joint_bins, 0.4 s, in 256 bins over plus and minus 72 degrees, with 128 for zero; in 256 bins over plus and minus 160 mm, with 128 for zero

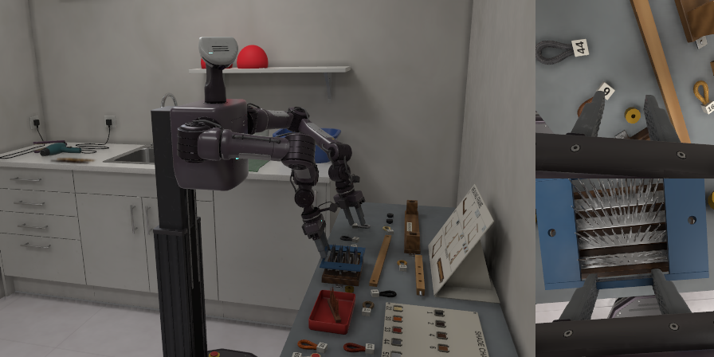R joints 86 -9 -119 90 -65 -24 10, 408 90 75, 35 0 -94, 0 -100 0, 59. L joints 80 64 -102 107 -58 -25 7, 496 307 114, 33 6 -94, 83 -51 25, 44. Torso joints 760. Base. Camera 662 -1529 768, -26 93 -25, 96 27 -2

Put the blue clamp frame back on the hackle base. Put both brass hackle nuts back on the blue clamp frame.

126 127 127 125 130 128 126 115 128 128 128 128 128 128 128 103 128 128 128 128
